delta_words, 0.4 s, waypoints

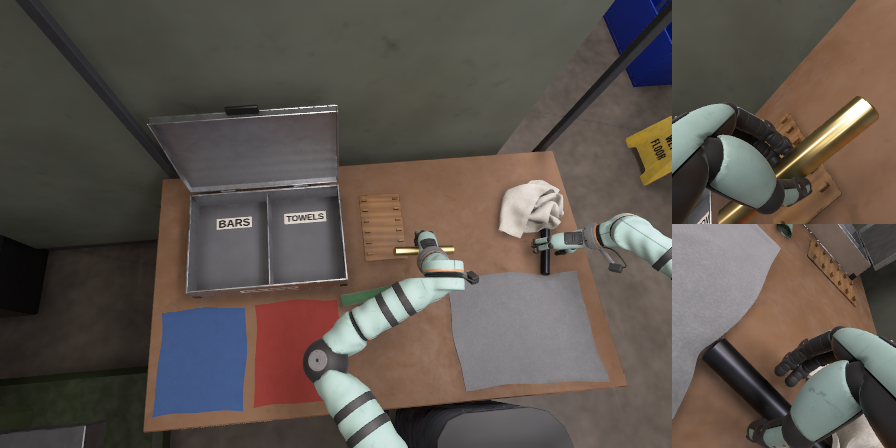R 584 1016 296, 0 100 0, -99 0 17, 45, tips 13 11 104, 18 68 105, 3 68 105. L 217 914 265, 0 100 2, 8 2 -100, 15, tips 14 -26 104, 19 -54 105, 3 -55 105. Base. Camera 1891, 0 94 35, 100 0 0

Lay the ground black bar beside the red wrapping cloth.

R right 1 down 11 away 1 tipaway 0 open 1t500500500i500500499m500500500 L up 2 close 15t502485495i499512496m500503499 B500500500
